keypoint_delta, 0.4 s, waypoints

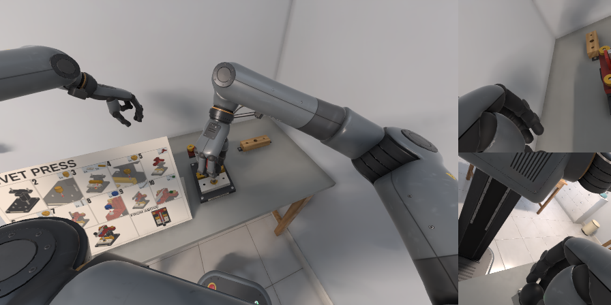R -37 352 279, 0 100 0, -52 0 -85, 28, tips 17 25 123, 26 70 124, 6 69 124, -13 41 66. L -334 303 447, 0 100 0, -55 0 -84, 19, tips 17 -29 123, 25 -65 124, 6 -65 125, -13 -40 66. Base. Head 14 46. Camera 1334, 0 72 69, 100 0 0

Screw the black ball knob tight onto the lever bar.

R501500500492500483512500516t502518495i499492498m500492497r500500497 L501499500503501505499500497t500500500i500500500m500500500r500500500 B500500500
